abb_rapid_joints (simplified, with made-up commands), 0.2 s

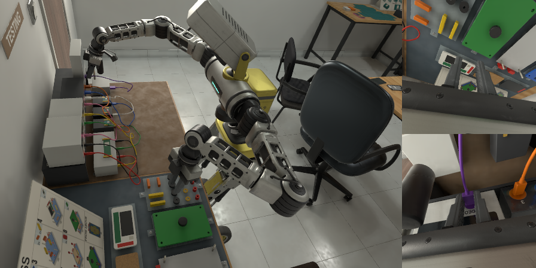R joints 102 56 -109 70 -85 64 -165, 584 -416 133, 35 0 -94, 2 100 1, 19. L joints 101 85 -87 134 -93 93 -117, 343 326 181, 25 6 -97, -25 97 0, 26. Torso joints 369. Base. Camera 522 797 902, -32 -65 -69, -94 30 15
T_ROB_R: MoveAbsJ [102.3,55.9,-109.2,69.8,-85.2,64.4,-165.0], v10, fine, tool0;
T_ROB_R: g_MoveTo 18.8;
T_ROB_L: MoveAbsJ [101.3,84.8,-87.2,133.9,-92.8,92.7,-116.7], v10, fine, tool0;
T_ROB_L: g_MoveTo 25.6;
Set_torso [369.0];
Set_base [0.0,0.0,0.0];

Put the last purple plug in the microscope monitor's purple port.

T_ROB_R: MoveAbsJ [102.0,55.8,-109.0,69.5,-85.3,64.3,-165.2], v10, fine, tool0;
T_ROB_R: g_MoveTo 0.0;
T_ROB_L: MoveAbsJ [101.2,84.4,-87.3,133.6,-92.9,92.7,-116.6], v10, fine, tool0;
Set_base [0.2,0.0,0.0];
